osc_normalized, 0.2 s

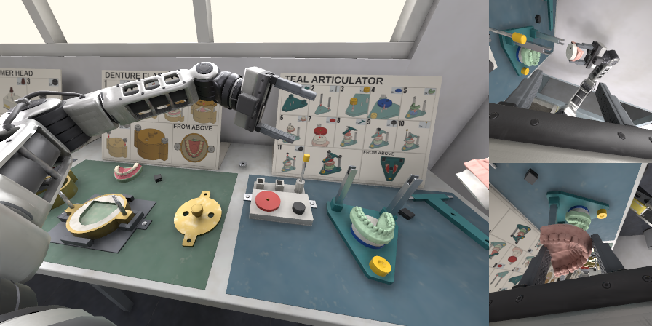R 427 -226 166, -1 64 -77, -96 -21 -16, 60. L 452 69 215, 0 -97 -25, 2 -25 97, 80. Base. Camera 121 36 328, 75 33 -57, 40 -91 0

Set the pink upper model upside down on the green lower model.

[0.052, 0.325, 0.137, 0.418, 0.162, -0.138, 0.09, 0.038, -0.073, 0.112, -0.255, -0.016, 0.005, -0.45, 0.000, 0.000, 0.000]
